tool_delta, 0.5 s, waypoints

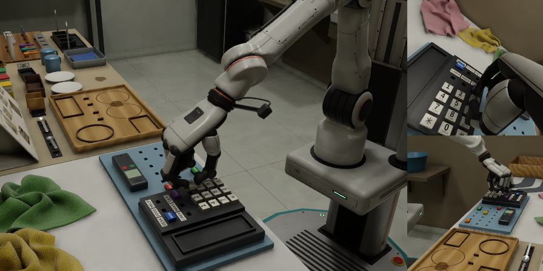R -16 583 851, 0 100 0, -90 0 -43, 3, tips 24 49 155, 26 82 157, 9 64 89, -14 60 80, -31 60 72. Camera 655, 1 47 88, 100 -2 0

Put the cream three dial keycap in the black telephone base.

R500500504500500501497t501506498i501495497m500500500r499502499l501500500
